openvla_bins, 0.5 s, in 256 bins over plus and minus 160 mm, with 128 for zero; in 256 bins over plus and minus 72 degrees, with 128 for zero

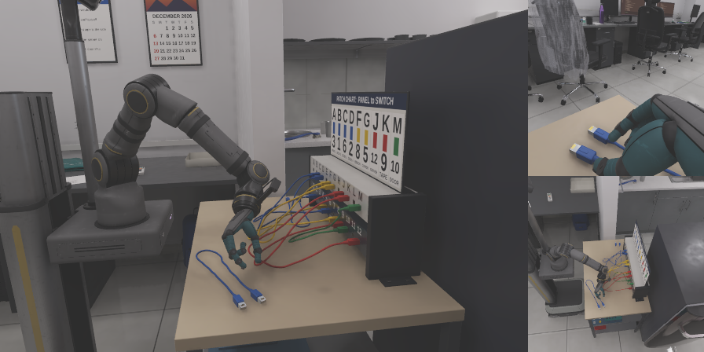R -29 173 718, 41 85 -33, -81 17 -57, 13, tips 12 22 104, 13 58 105, 6 36 62. Base. Camera 394, -3 -97 -23

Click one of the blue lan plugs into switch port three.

128 139 128 128 128 128 39 128 128 128 128 128 128 128 128 128 128 128 128
